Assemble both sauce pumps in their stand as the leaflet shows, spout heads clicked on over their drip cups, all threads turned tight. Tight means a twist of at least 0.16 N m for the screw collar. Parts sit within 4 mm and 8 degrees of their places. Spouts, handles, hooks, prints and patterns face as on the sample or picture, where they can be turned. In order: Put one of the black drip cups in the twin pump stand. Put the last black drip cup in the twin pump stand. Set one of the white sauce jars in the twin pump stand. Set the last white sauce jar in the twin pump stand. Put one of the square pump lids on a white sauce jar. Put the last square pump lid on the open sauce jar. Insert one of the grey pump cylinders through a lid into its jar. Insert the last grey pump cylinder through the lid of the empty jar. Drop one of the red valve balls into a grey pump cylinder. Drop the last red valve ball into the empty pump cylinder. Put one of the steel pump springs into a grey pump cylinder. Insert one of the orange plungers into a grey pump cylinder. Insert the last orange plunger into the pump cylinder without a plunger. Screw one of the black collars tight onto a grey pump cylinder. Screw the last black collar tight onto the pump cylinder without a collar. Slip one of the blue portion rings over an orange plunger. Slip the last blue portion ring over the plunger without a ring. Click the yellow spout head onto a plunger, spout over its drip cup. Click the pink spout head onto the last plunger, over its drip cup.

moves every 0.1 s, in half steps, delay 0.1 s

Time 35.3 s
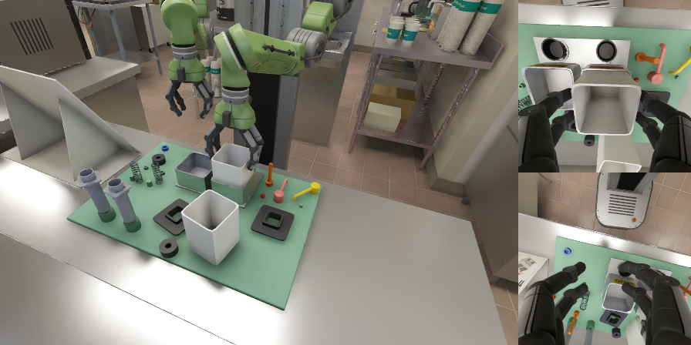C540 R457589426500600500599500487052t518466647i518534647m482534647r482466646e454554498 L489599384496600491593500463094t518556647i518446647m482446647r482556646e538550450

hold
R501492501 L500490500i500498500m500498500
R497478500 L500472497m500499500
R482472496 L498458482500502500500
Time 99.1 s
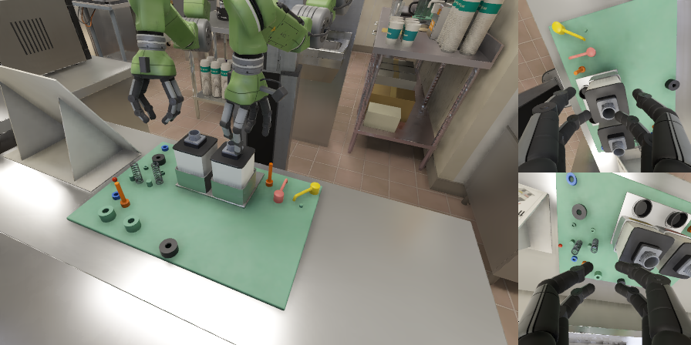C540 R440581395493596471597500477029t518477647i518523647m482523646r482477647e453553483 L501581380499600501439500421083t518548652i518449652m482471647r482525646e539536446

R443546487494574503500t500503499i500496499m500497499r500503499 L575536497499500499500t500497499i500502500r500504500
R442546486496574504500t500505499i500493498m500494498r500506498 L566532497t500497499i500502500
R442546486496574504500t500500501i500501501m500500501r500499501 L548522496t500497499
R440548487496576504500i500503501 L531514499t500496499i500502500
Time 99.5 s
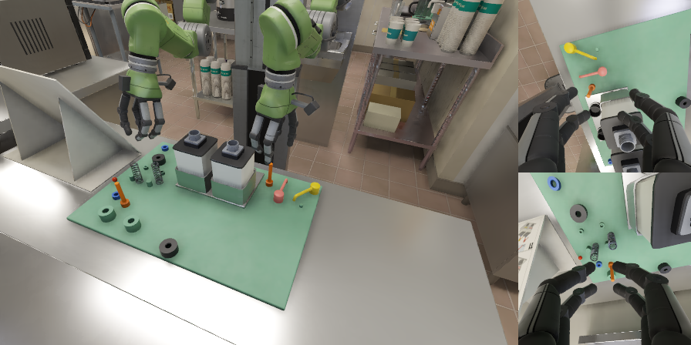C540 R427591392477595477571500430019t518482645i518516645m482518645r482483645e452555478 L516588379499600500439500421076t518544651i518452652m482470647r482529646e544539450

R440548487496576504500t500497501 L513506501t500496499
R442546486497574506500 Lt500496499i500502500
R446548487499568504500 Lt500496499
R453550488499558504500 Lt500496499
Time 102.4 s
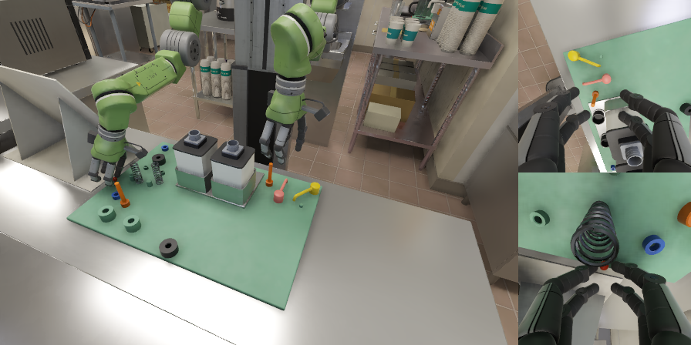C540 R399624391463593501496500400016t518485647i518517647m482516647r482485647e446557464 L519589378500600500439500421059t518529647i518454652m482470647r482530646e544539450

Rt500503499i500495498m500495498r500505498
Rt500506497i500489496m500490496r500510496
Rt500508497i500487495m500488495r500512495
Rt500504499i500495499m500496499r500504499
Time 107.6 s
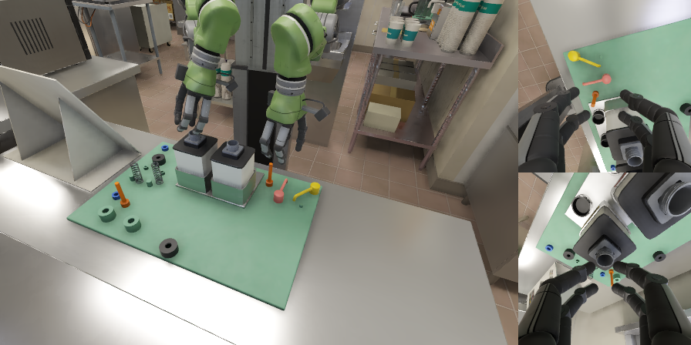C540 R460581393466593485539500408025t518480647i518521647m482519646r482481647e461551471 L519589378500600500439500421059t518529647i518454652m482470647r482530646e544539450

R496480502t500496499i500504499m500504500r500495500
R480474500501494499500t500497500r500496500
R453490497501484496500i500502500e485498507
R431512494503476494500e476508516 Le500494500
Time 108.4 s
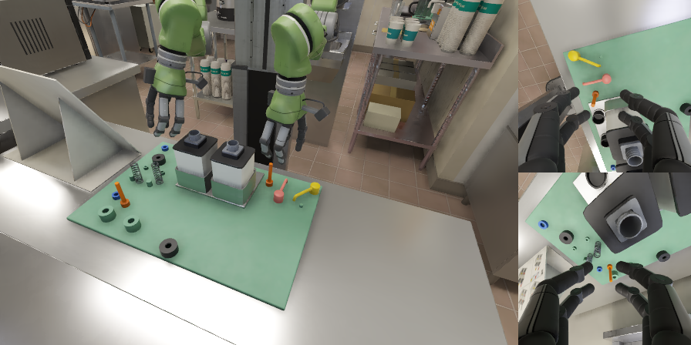C540 R441586391475595481559500420032t518476647i518524646m482524646r482476647e454553475 L519589378500600500439500421059t518529647i518454652m482470647r482530646e544539450

R418546493503472497500
R423548493504474496500
R433548494503478497500
R449546495501482499500
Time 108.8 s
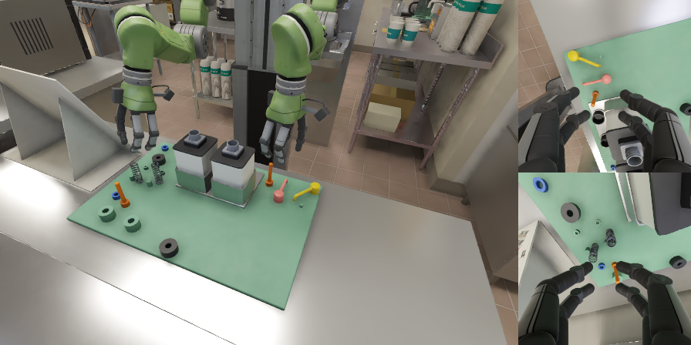C540 R424596389482596480574500433032t518476647i518524646m482524646r482476647e450555474 L519589378500600500439500421059t518529647i518454652m482470647r482530646e544539451

R469536498501488499500
R484522502500494500500
R494508503
R500502503
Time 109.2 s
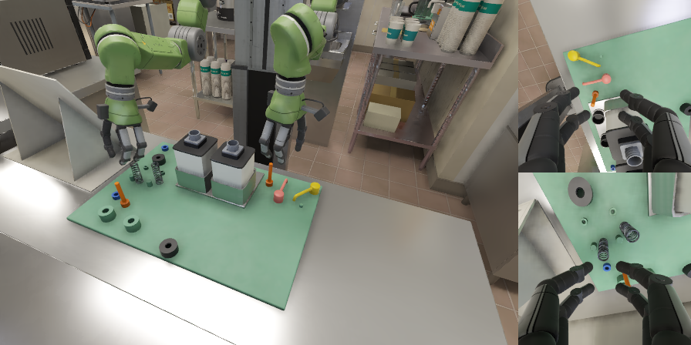C540 R418603388485597480579500439032t518476647i518524646m482524646r482476647e449556474 L519589378500600500439500421059t518529647i518454652m482470647r482530646e544539451

hold
hold
hold
R500516503500504500500
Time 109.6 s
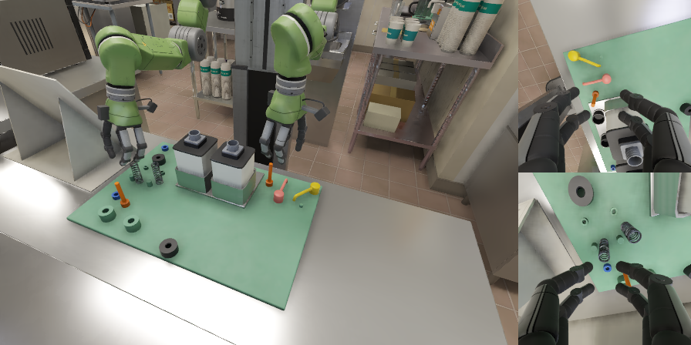C540 R418603388484597479579500438032t518476647i518524646m482524646r482476647e449556474 L519589378500600500439500421059t518529647i518454652m482470647r482530646e544539450

R500530503500508500500
R500530503
R501522501
R501512501
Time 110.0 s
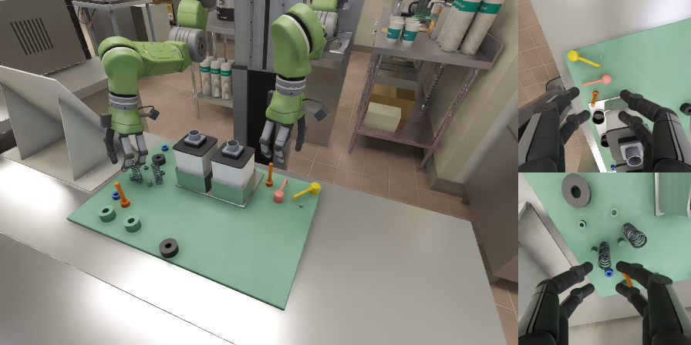C540 R418609388484597480577500436032t518476647i518524646m482524646r482476647e449557474 L519589378500600500439500421059t518529647i518454652m482470647r482530646e544539450

hold
hold
R500502503t500503500i500498500m500498500r500503500
R500504500t500505500i500496500m500496500r500505500
Rt500505500i500496500m500496500r500505500
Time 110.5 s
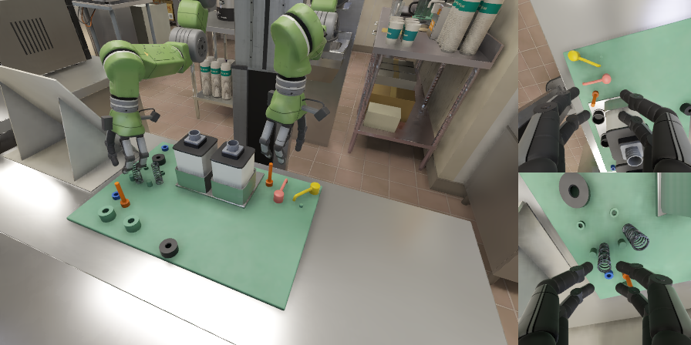C540 R418610388484597480577500436030t518477647i518524646m482524646r482477647e449557474 L519589378500600500439500421059t518529647i518454652m482470647r482530646e544539451

R501500501t500505500i500496500m500496500r500505500
Rt500504500i500496500m500496500r500505500
Rt500503500i500496500m500496500
Rt500501500i500499500m500499500r500501500
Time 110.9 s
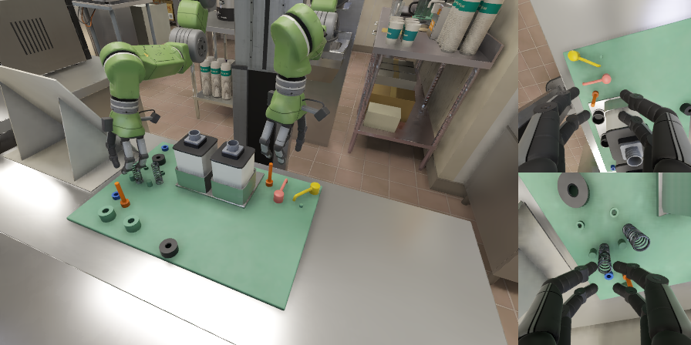C540 R418611388484597480577500436019t518483647i518519646m482519646r482483647e449557474 L519589378500600500439500421059t518529647i518454652m482470647r482530646e544539450

Rt500505498i500495498m500495498r500506498
R500496503t500508497i500490497m500491497r500510496
R500482503t500510496i500487495m500488496r500512495
R503464503t500508497
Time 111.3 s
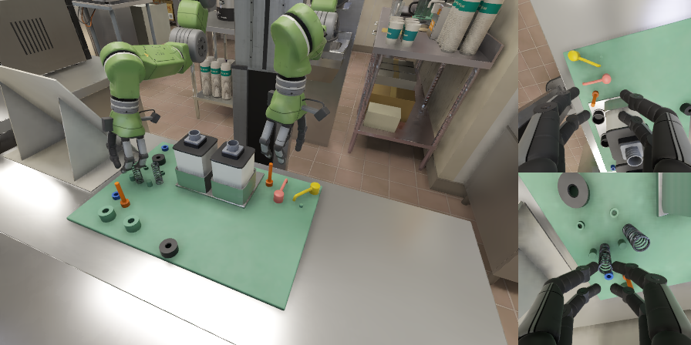C540 R418610388484597480577500436016t518485646i518517646m482512644r482490644e449557475 L519589378500600500439500421059t518529647i518454652m482470647r482530646e544539450

R513440501501498499500t500509497i500487496m500494498r500505498
R526422502504494498500i500488496m500497499
R542414502506492497500t500508498i500489497m500499500r500502500
R555416503506490494500t500507498i500490497m500501500r500500501
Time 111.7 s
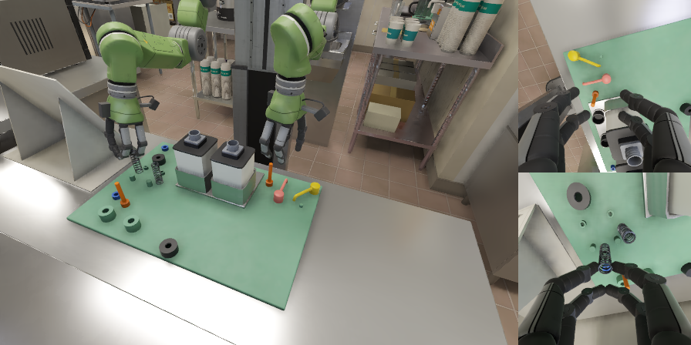C540 R421597388485597481578500438015t518486646i518517646m482508643r482494642e450554472 L519589378500600500439500421059t518529647i518454652m482470647r482530646e544539450

R565420504507486493500t500505498i500493498m500502501r500498501
R571426504508486494500t500504498i500494498m500504501r500496501
R575430503508484494500t500503499i500496499m500505502r500495502
R576432504510484493500t500502499i500497499r500495502e512448479
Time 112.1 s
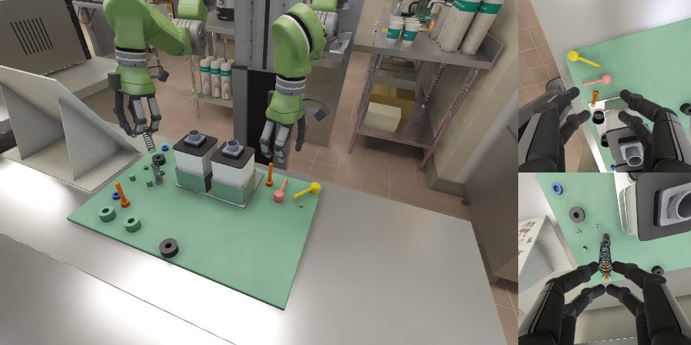C540 R435580389490598484584500445016t518485647i518517646m482510644r482492644e452548469 L519589378500600500439500421059t518529647i518454652m482470647r482530646e544539450

R579436504511484494500m500504501e514434483
R582442504511484494500i500497499e517428485
R581456505510484493500t500503499i500496499m500501500e517438488
R574472507510484493500t500505498i500493498m500496499r500503499e515450493
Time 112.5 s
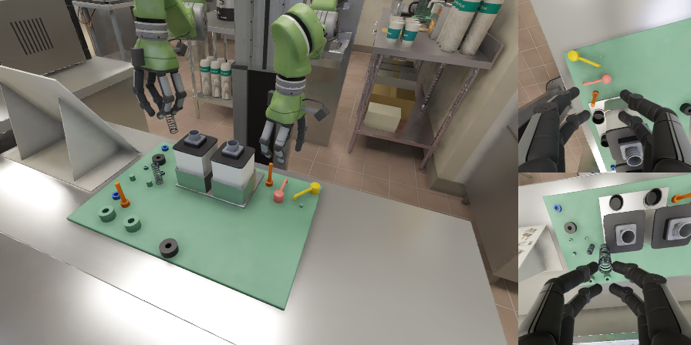C540 R452568389496599491590500456017t518485647i518518646m482515645r482488645e455534466 L519589378500600500439500421059t518529647i518454652m482470647r482530646e544538451

R552496506507488496500t500507498i500490497m500494498r500506498e511472494
R530512504503494497500m500494498e507496496
R513512501e503506497
Rt500505498i500493497m500501500r500499500
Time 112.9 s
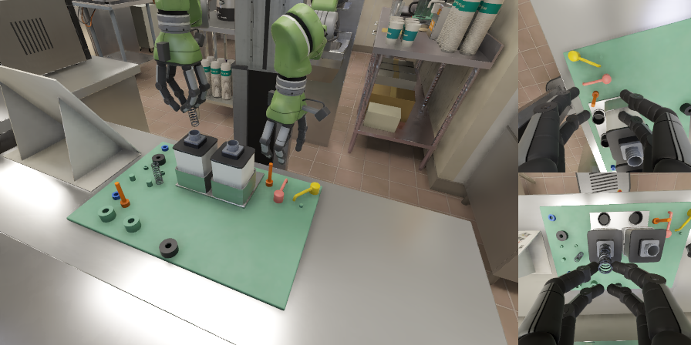C540 R462568390499600495593499462016t518485647i518517646m482509644r482493644e457531466 L519589378500600500439500421059t518529647i518454652m482470647r482530646e544539450

Rt500504498i500495498m500503501r500497501
Rt500503499i500496499m500504502r500496502
Rt500502500i500497500m500504502r500496502
R499504504m500503501r500497501
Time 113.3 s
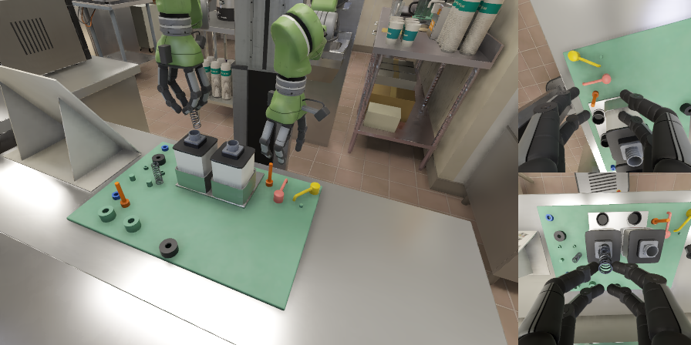C540 R462568390499600494593499462017t518485647i518518646m482512645r482490645e457531466 L519589378500600500439500421059t518529647i518454652m482470647r482530646e544539451

R499508504501500501500t500502499i500497499r500497500
R500510503m500502500r500498500
R499508501
R499512501i500498499
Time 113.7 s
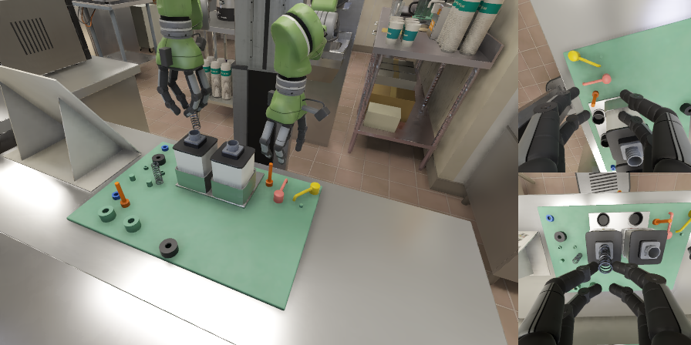C540 R462570390499600495593500462017t518485647i518518647m482515645r482487646e457532466 L519589378500600500439500421059t518529647i518454652m482470647r482530646e544539450

R500516503t500504498i500493498m500497499r500503499
R500526503t500506498i500490497m500494498r500506498
R500534503t500508497i500488496m500492497r500508497
R500540503i500488495m500493497r500507497
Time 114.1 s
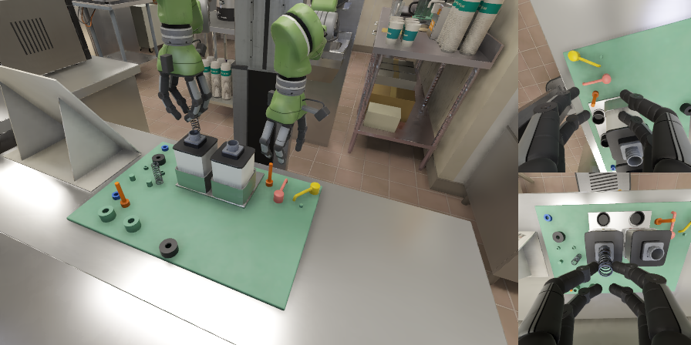C540 R462574390499600495593500462016t518485646i518517646m482511644r482491644e457536466 L519589378500600500439500421059t518529647i518454652m482470647r482530646e544539451

R500540503i500489497m500497499r500504499
R500536503t500507498i500492497m500500501r500500501
R502528504t500506498i500493498m500501501r500499501
R502520504m500501501r500498501
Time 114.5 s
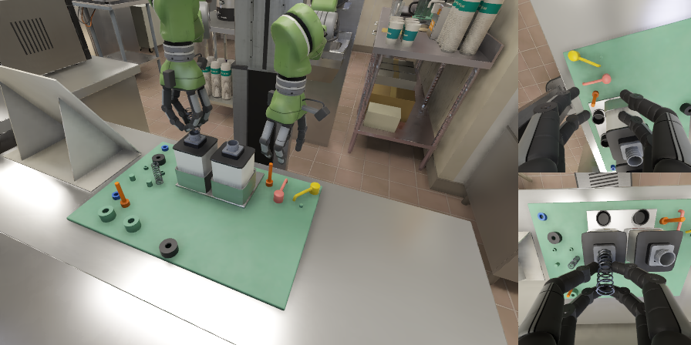C540 R462581390499600495593499462015t518485646i518516646m482509644r482494644e457539467 L519589378500600500439500421059t518529647i518454652m482470647r482530646e544539450

R502512504t500504499i500496500m500503501r500497501
R500504503t500499500r500496501
Rt500495502i500504502m500506502r500492502
hold
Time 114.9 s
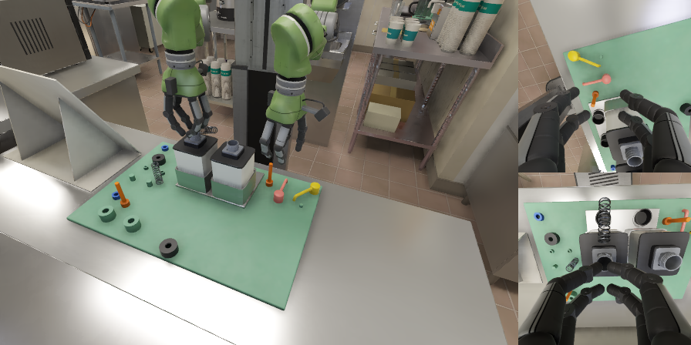C540 R462583390499600495593500462007t518489645i518512645m482511645r482491645e457540468 L519589378500600500439500421059t518529647i518454652m482470647r482530646e544539451

Rt500497501
hold
Rt500494500i500506501m500505501r500494501
Rt500491500i500509500m500509500r500491500
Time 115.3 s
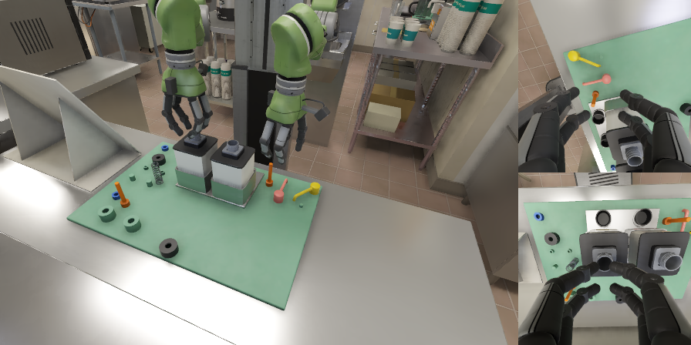C540 R462583390499600495593500462014t518485647i518515646m482515646r482485646e457540468 L519589378500600500439500421059t518529647i518454652m482470647r482530646e544539450

Ri500508500m500508500r500492500
R500498503m500505500
R500496503
hold
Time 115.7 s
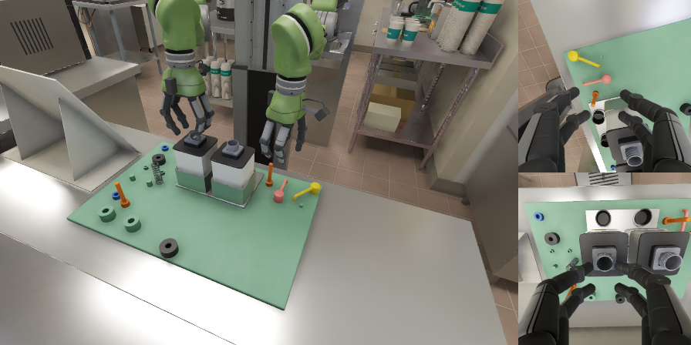C540 R462583390499600495593500462030t518476647i518523646m482523646r482477646e457540468 L519589378500600500439500421059t518529647i518454652m482470647r482530646e544539450

hold
hold
R496484502i500501500m500501500 L503484506
R486470500501502499500 L510472510
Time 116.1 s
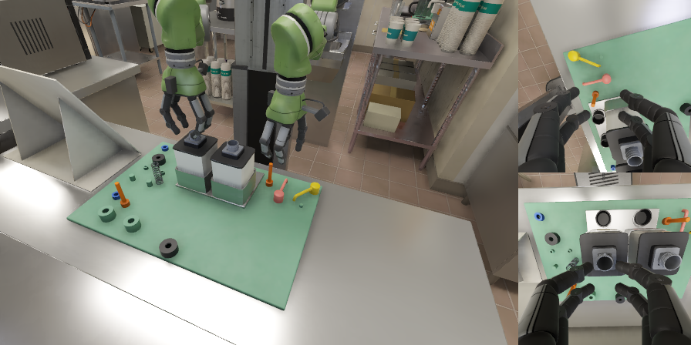C540 R462582390499600495593499462031t518476647i518524646m482523646r482476646e457540467 L519588379500600500439500421059t518529647i518454652m482470647r482530646e544538451

R458480498501506499500 L530476523
R428502495503512500500 L552492538
R414524492504514498500 L559508545
R411542492504514498500 L555520541
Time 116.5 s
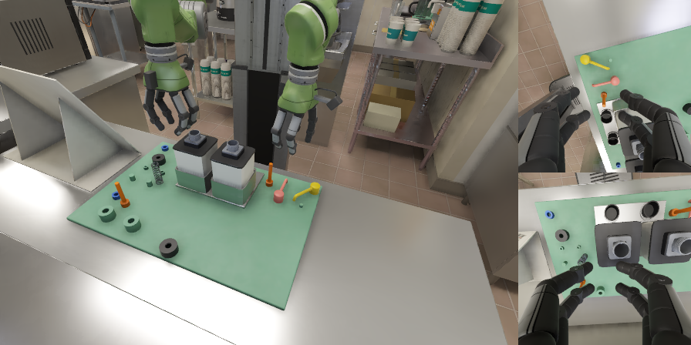C540 R449581389500600498590499456032t518476647i518524646m482524646r482476646e453538465 L529586385499600500439499421059t518529647i518454652m482470647r482530646e548537459

R412554491503514500500 L542520532
R423562493503512500500 L526514519
R449572495501508501500 L513506510
R474576498 L504502504500500497500
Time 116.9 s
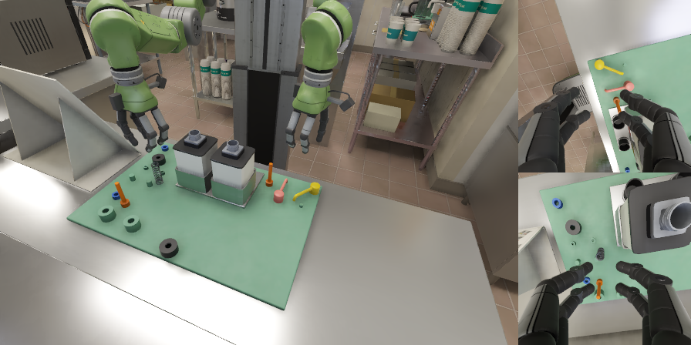C540 R433595387501600501585500448032t518476647i518524646m482524646r482476646e448543462 L535589389499600500439499421059t518529647i518454652m482470647r482530646e549538465

R493560502499502501500
R500538503
R503516503
L500498503
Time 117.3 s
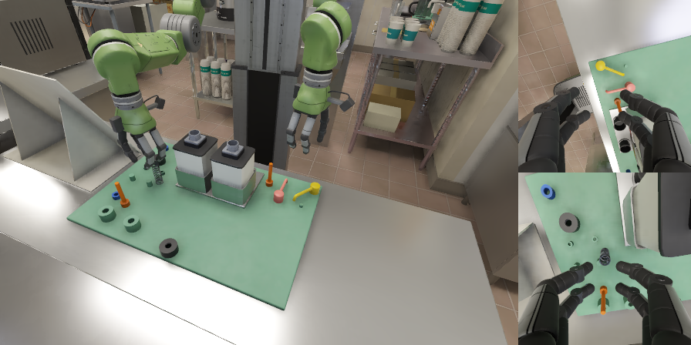C540 R432604387500600500585500447032t518476647i518524646m482524646r482476646e448546462 L535589389500600500439500421059t518529647i518454652m482470647r482530646e549538465

hold
hold
R499500501
hold
R500508503500502500500
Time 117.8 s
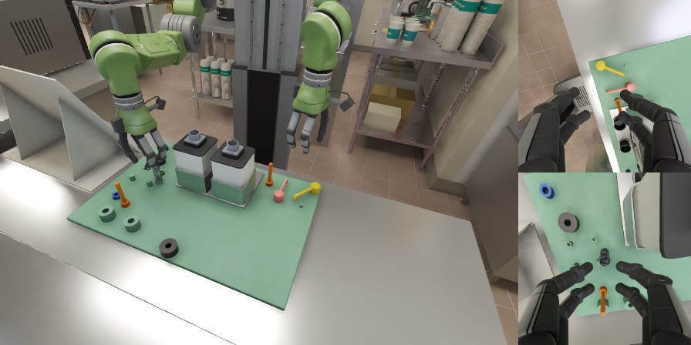C540 R432604387500600500585500447032t518476647i518524646m482524646r482476646e448546462 L535589389500600500439500421059t518529647i518454652m482470647r482530646e549538465

R500522503500504500500
R500530500500504500500
R500528500
R500518503
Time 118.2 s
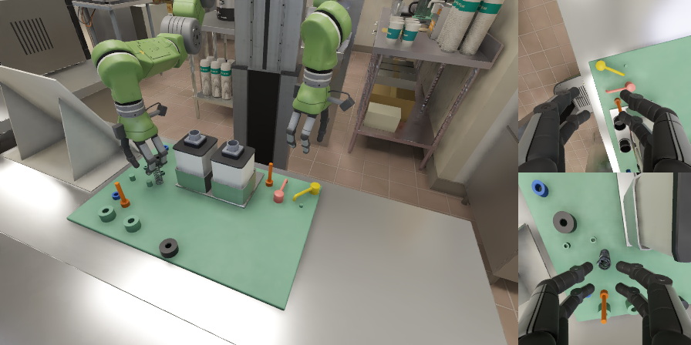C540 R432609387500600500584500445032t518476647i518524646m482524646r482476646e448547462 L535589390500600500439500421059t518529647i518454652m482470647r482530646e549538465

hold
hold
hold
hold
R501502501t500503500i500498500m500497500r500502500
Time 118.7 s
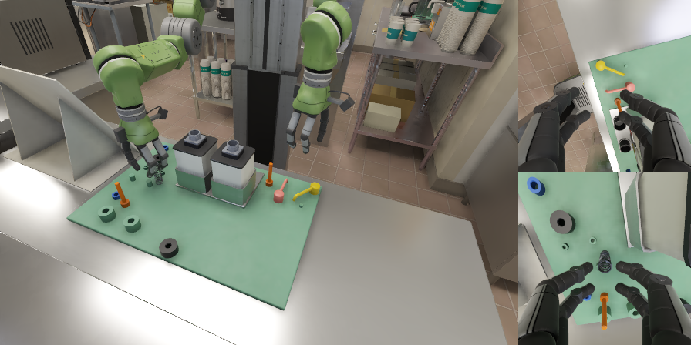C540 R432611387500600500584500445032t518476647i518524646m482524646r482476646e448548462 L535589390500600500439500421059t518529647i518454652m482470647r482530646e549538465

R501506501t500505500i500495500m500495500r500505500
Rt500505500
Rt500505500i500495500m500495500r500505500
Rt500504500i500495500m500495500r500505500
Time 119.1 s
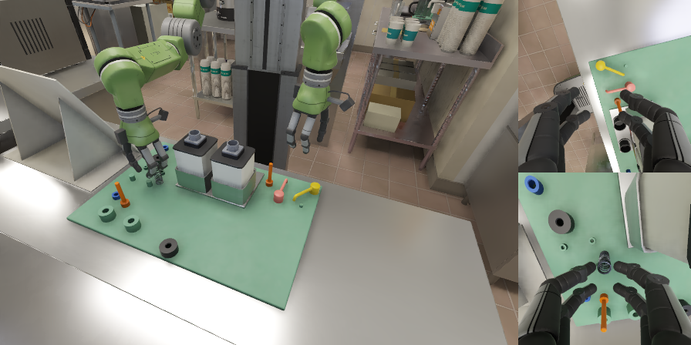C540 R432612387500600500584500445022t518482647i518520646m482519646r482481646e448548462 L535589389500600500439500421059t518529647i518454652m482470647r482530646e549538465

Rt500503500i500495500
Rt500503499i500495499m500495499r500505499
Rt500507498i500491497m500492497r500508497
R499496501t500510496i500488495m500489495r500511495
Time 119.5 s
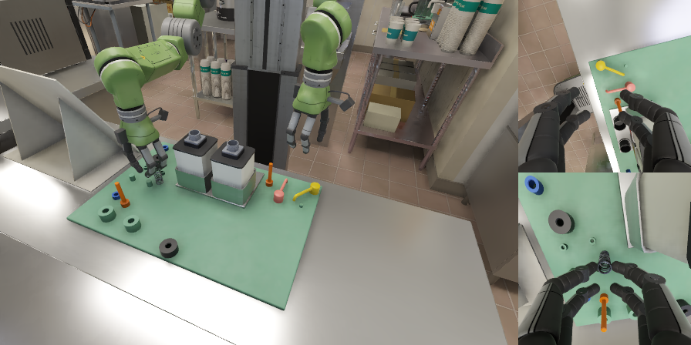C540 R432612387500600500584500445017t518484647i518517647m482513646r482487645e448548462 L535589390500600500439500421059t518529647i518454652m482470647r482530646e549538465

R499480501t500509496i500488495
R501460501t500510497i500487495m500494498r500506498e499482499
R504432501t500509497
R509410503i500487495
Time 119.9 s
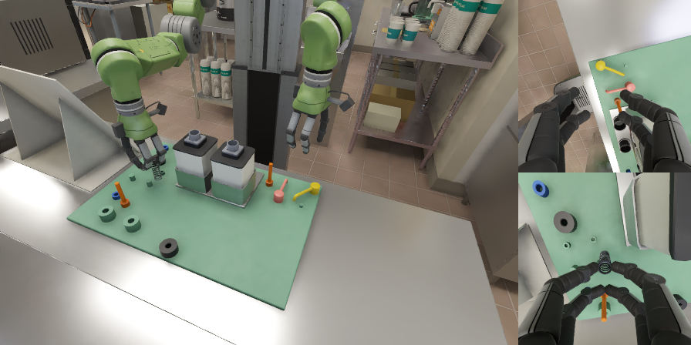C540 R432604387500600500584500445015t518485646i518517646m482507643r482493643e448545462 L535589389500600500439500421059t518529647i518454652m482470647r482530646e549538465

R521396498500498500500t500508497i500489496m500499500r500501500
R534392496t500506498i500492498m500501501r500499501
R547394495501496499500t500504498i500494498m500503501r500497501
R556402493501494499500t500503499i500495499m500504502r500496502
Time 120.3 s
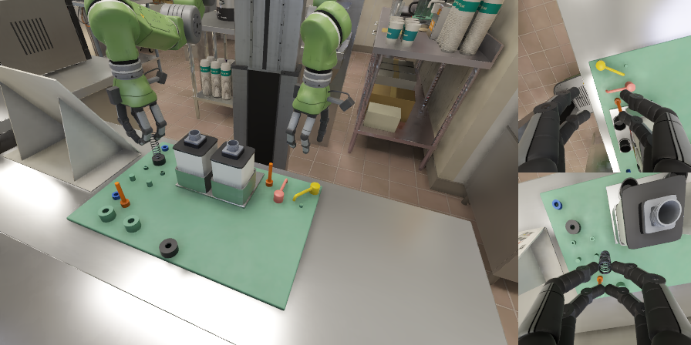C540 R439582386500600499585500447016t518485647i518517647m482508644r482492644e450537460 L535589390500600500439500421059t518529647i518454652m482470647r482530646e549538465

R572412491501492499500i500496499m500505502r500495502e519442483
R583426491501492499500t500503499e525438485
R596444489500492500500t500502499i500497499m500503501r500497501e531452482
R603460488500490500500
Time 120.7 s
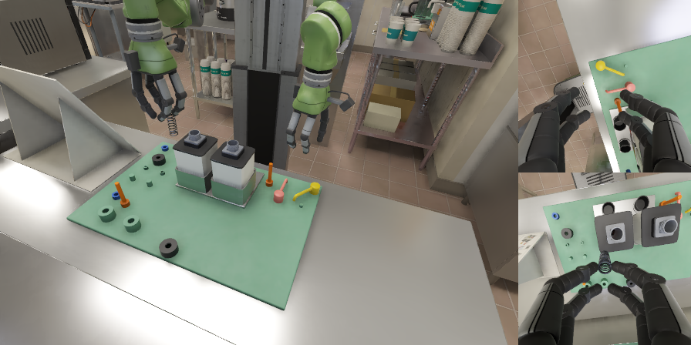C540 R456566383500600500588500452017t518484647i518518647m482512646r482488646e455526457 L535589390500600500439500421059t518529647i518454652m482470647r482530646e549538465

R609480488501488499500
R610494486501490499500t500504499i500494498m500498499r500502499e539484476
R603506488500490500500t500506498i500491497m500496498r500504498
R586512491499492499500t500507498m500495498r500505498
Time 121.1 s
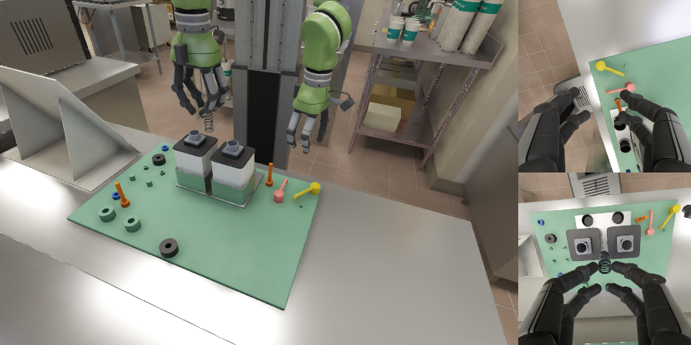C540 R479564380499600501591501459017t518484647i518517647m482512645r482489645e463523452 L535589389500600500439500421059t518529647i518454652m482470647r482530646e549538465

R558520494499494499500i500491497
R528524499t500506498
R510516501t500504499i500493498m500501501r500499501
Rt500503499i500495498m500503501r500497501
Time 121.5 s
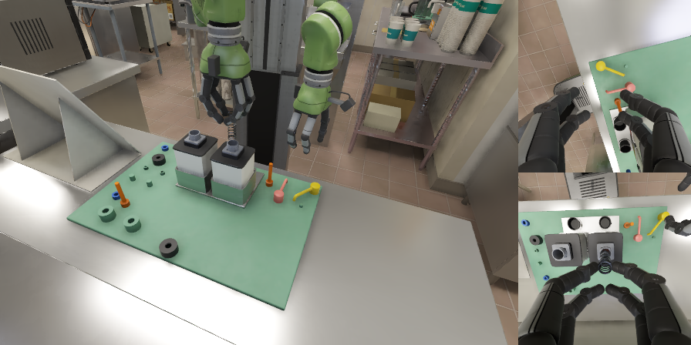C540 R487568379499600501592501461016t518485647i518517647m482508644r482492644e466525451 L535589389500600500439500421059t518529647i518454652m482470647r482530646e549538465

Ri500496499m500504501r500496501
Rt500503499r500496501
Rt500502499i500497499m500503501r500497501
R500504503
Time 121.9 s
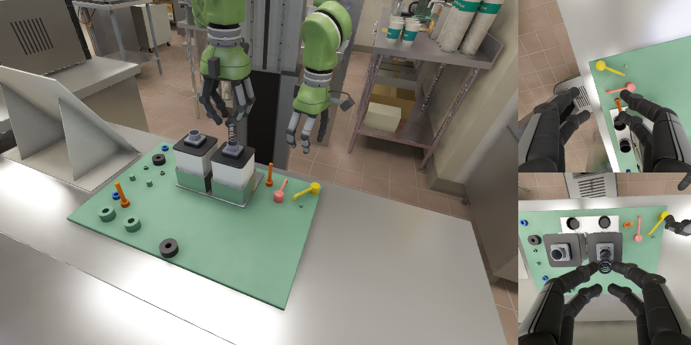C540 R487568379500600500592500461017t518484647i518518647m482512645r482488645e466526451 L535589389500600500439500421059t518529647i518454652m482470647r482530646e549538465

R500508503t500503499i500496499m500501500
R497510503t500505498i500493498m500498499r500502499
R497508503t500506498i500492497m500496498r500504498
R497512503i500491497m500496499r500505498
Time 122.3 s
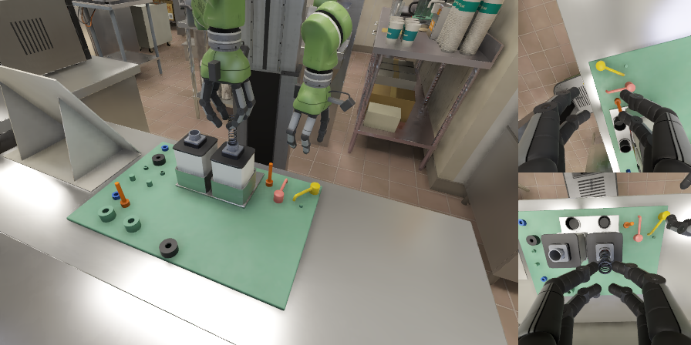C540 R487570379500600500592500461016t518485646i518517647m482512645r482488645e466527451 L535589389500600500439500421059t518529647i518454652m482470647r482530646e549538465

R500516503t500506498i500490497m500496499r500504499
R500524503
R500532503i500492497m500499500r500501500
R500538503t500505499i500493498m500502501r500498501
